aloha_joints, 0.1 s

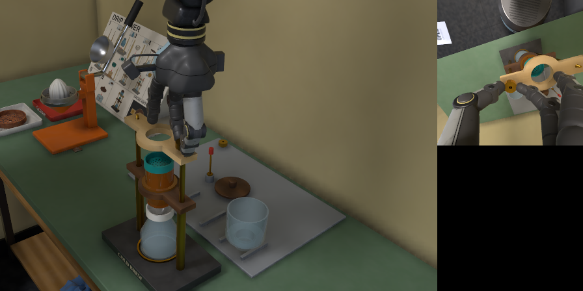R joints 21 35 16 123 -22 24 -85, 587 -68 336, 0 0 -100, -13 99 1, 21, tips 0 -22 175, 30 95 176, 0 22 178, -30 100 175. Torso joints 793. Base. Camera 448 -808 771, 23 83 -51, 97 -23 6
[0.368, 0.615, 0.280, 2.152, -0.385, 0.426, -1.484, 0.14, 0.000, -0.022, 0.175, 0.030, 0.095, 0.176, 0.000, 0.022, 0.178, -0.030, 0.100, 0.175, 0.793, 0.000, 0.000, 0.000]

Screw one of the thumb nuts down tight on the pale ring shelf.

[0.260, 0.604, 0.157, 2.148, -0.230, 0.410, -1.131, 0.04, 0.000, -0.015, 0.172, 0.030, 0.095, 0.176, 0.000, 0.009, 0.173, -0.030, 0.099, 0.175, 0.793, 0.000, 0.000, 0.000]
